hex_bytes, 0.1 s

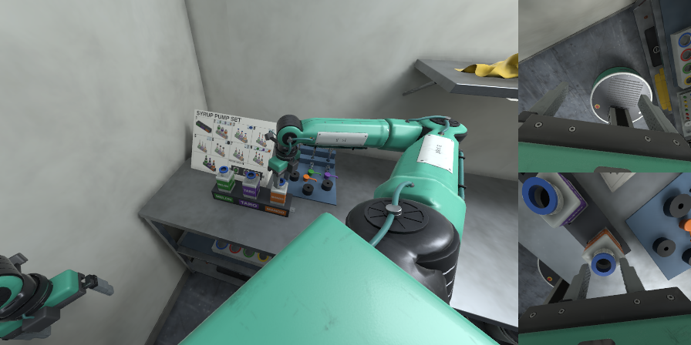R 83 465 433, -1 100 1, 72 0 69, 47. L -423 514 65, 0 100 0, 77 0 64, 110. Base. Head -40 44. Camera 633, 0 70 72, 100 0 0

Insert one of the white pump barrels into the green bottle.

81E8447848027D678E937800800800800800800000800800800800800
